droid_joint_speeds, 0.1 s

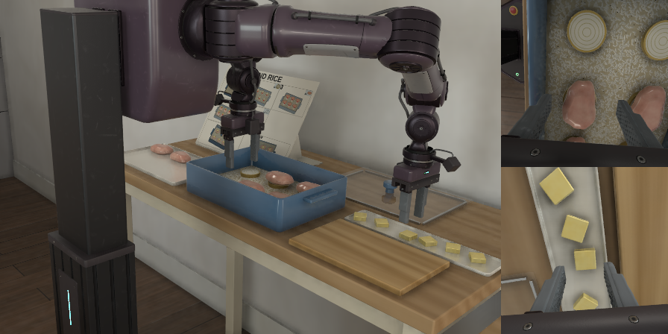R joints 93 63 -118 89 -64 2 31, 470 -395 62, 0 0 -100, -100 8 0, 44. L joints 95 17 -110 117 -71 -4 99, 337 25 114, 0 0 -100, 100 2 0, 76. Torso joints 852. Base. Camera -621 -1003 560, 66 68 -31, 73 -69 2

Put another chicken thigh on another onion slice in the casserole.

[0.00, 0.01, 0.00, 0.00, 0.00, 0.00, -0.01, 0.60, 0.07, 0.78, -0.16, 0.31, 0.04, -0.10, -0.43, 0.31, 0.000, 0.000, 0.000, 0.00]
